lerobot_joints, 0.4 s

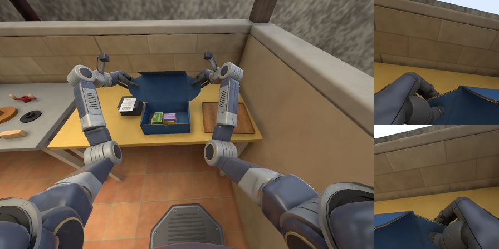R joints -17 57 26 69 9 -74 25, 707 -63 205, 19 70 -69, 96 -27 0, 0, tips 15 38 124, 21 52 126, 5 51 125, -13 49 122, -28 49 109. L joints 17 58 3 62 37 -78 19, 707 243 205, 20 -70 -68, -96 -27 0, 0, tips 15 -41 125, 22 -54 126, 5 -53 124, -13 -51 122, -27 -51 109. Torso joints 505. Base. Head -2 50. Camera 112 -2 582, 63 -3 -77, -4 -100 0
{"right_j1.pos": -17.0, "right_j2.pos": 57.3, "right_j3.pos": 25.9, "right_j4.pos": 69.2, "right_j5.pos": 8.6, "right_j6.pos": -74.3, "right_j7.pos": 25.5, "right_grip.pos": 0, "right_thumb_x.pos": 14.9, "right_thumb_y.pos": 38.4, "right_thumb_z.pos": 124.4, "right_index_x.pos": 20.8, "right_index_y.pos": 51.9, "right_index_z.pos": 125.7, "right_middle_x.pos": 4.5, "right_middle_y.pos": 50.6, "right_middle_z.pos": 125.2, "right_ring_x.pos": -13.3, "right_ring_y.pos": 48.9, "right_ring_z.pos": 121.7, "right_little_x.pos": -28.0, "right_little_y.pos": 49.4, "right_little_z.pos": 109.2, "left_j1.pos": 16.9, "left_j2.pos": 58.4, "left_j3.pos": 3.1, "left_j4.pos": 61.5, "left_j5.pos": 37.0, "left_j6.pos": -77.5, "left_j7.pos": 18.7, "left_grip.pos": 0, "left_thumb_x.pos": 15.4, "left_thumb_y.pos": -40.6, "left_thumb_z.pos": 124.7, "left_index_x.pos": 21.5, "left_index_y.pos": -54.2, "left_index_z.pos": 125.8, "left_middle_x.pos": 4.6, "left_middle_y.pos": -53.1, "left_middle_z.pos": 124.5, "left_ring_x.pos": -13.4, "left_ring_y.pos": -50.7, "left_ring_z.pos": 122.0, "left_little_x.pos": -27.3, "left_little_y.pos": -51.3, "left_little_z.pos": 109.4, "t1.pos": 505.5, "forward.pos": 0.0, "left.pos": 0.0, "turn_left.pos": 0.0, "pan.pos": -2.5, "tilt.pos": 50.4}

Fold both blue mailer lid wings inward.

{"right_j1.pos": -26.3, "right_j2.pos": 52.5, "right_j3.pos": 25.7, "right_j4.pos": 79.2, "right_j5.pos": -9.7, "right_j6.pos": -70.9, "right_j7.pos": 45.7, "right_grip.pos": 0, "right_thumb_x.pos": 16.3, "right_thumb_y.pos": 56.8, "right_thumb_z.pos": 117.5, "right_index_x.pos": 20.6, "right_index_y.pos": 41.8, "right_index_z.pos": 121.6, "right_middle_x.pos": 4.5, "right_middle_y.pos": 46.0, "right_middle_z.pos": 122.5, "right_ring_x.pos": -12.4, "right_ring_y.pos": 46.5, "right_ring_z.pos": 120.7, "right_little_x.pos": -27.9, "right_little_y.pos": 49.1, "right_little_z.pos": 109.1, "left_j1.pos": 12.5, "left_j2.pos": 50.3, "left_j3.pos": 1.0, "left_j4.pos": 77.9, "left_j5.pos": 21.0, "left_j6.pos": -75.1, "left_j7.pos": 40.3, "left_grip.pos": 0, "left_thumb_x.pos": 16.6, "left_thumb_y.pos": -57.9, "left_thumb_z.pos": 118.4, "left_index_x.pos": 20.3, "left_index_y.pos": -44.0, "left_index_z.pos": 121.3, "left_middle_x.pos": 4.8, "left_middle_y.pos": -50.0, "left_middle_z.pos": 123.2, "left_ring_x.pos": -12.5, "left_ring_y.pos": -46.7, "left_ring_z.pos": 120.2, "left_little_x.pos": -27.2, "left_little_y.pos": -51.6, "left_little_z.pos": 109.2, "t1.pos": 505.5, "forward.pos": 0.0, "left.pos": 0.0, "turn_left.pos": 0.0, "pan.pos": -2.6, "tilt.pos": 50.4}
